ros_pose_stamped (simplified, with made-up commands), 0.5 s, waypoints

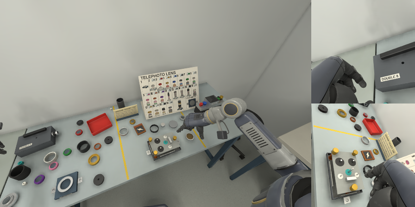R 416 -207 172, 0 0 -100, 42 91 0, 70, tips 15 -13 123, 15 102 125, 6 43 74, -10 40 66, -21 39 60. L 448 661 148, 0 -1 -100, -73 -68 1, 15, tips 15 -26 124, 15 -68 125, 7 -44 75, -10 -40 66, -22 -39 60. Base. Camera 113 -8 702, 70 -8 -71, -11 -99 0
right_pose: {position: {x: 0.4161, y: -0.2065, z: 0.1716}, orientation: {x: -0.217, y: -0.976, z: 0.001, w: 0.001}}
right_gripper: {position: 0.0704}
right_thumb: {thumb_x: 0.0154, thumb_y: -0.0126, thumb_z: 0.1229}
right_index: {index_x: 0.0154, index_y: 0.1023, index_z: 0.1248}
right_middle: {middle_x: 0.0063, middle_y: 0.0434, middle_z: 0.0743}
right_ring: {ring_x: -0.0099, ring_y: 0.0403, ring_z: 0.0658}
right_little: {little_x: -0.0215, little_y: 0.0385, little_z: 0.0597}
left_pose: {position: {x: 0.4475, y: 0.6608, z: 0.1484}, orientation: {x: 0.916, y: -0.401, z: 0.000, w: 0.003}}
left_gripper: {position: 0.0147}
left_thumb: {thumb_x: 0.0151, thumb_y: -0.0261, thumb_z: 0.1245}
left_index: {index_x: 0.0152, index_y: -0.0678, index_z: 0.1253}
left_middle: {middle_x: 0.0065, middle_y: -0.0437, middle_z: 0.0746}
left_ring: {ring_x: -0.0101, ring_y: -0.0404, ring_z: 0.0660}
left_little: {little_x: -0.0216, little_y: -0.0393, little_z: 0.0595}
base: {forward: 0.0000, left: 0.0000, turn_left: 0.000}

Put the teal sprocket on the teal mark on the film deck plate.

right_pose: {position: {x: 0.4163, y: -0.2070, z: 0.1715}, orientation: {x: -0.216, y: -0.976, z: -0.003, w: 0.002}}
right_gripper: {position: 0.0706}
right_thumb: {thumb_x: 0.0151, thumb_y: -0.0119, thumb_z: 0.1235}
right_index: {index_x: 0.0154, index_y: 0.1057, index_z: 0.1235}
right_middle: {middle_x: 0.0061, middle_y: 0.0428, middle_z: 0.0745}
right_ring: {ring_x: -0.0096, ring_y: 0.0400, ring_z: 0.0667}
right_little: {little_x: -0.0222, little_y: 0.0386, little_z: 0.0597}
left_pose: {position: {x: 0.4352, y: 0.6758, z: 0.1506}, orientation: {x: 0.921, y: -0.389, z: -0.001, w: 0.002}}
left_gripper: {position: 0.0145}
left_thumb: {thumb_x: 0.0154, thumb_y: -0.0254, thumb_z: 0.1243}
left_index: {index_x: 0.0147, index_y: -0.0682, index_z: 0.1251}
left_middle: {middle_x: 0.0065, middle_y: -0.0430, middle_z: 0.0742}
left_ring: {ring_x: -0.0101, ring_y: -0.0403, ring_z: 0.0651}
left_little: {little_x: -0.0212, little_y: -0.0395, little_z: 0.0591}
base: {forward: -0.0002, left: 0.0003, turn_left: 0.001}
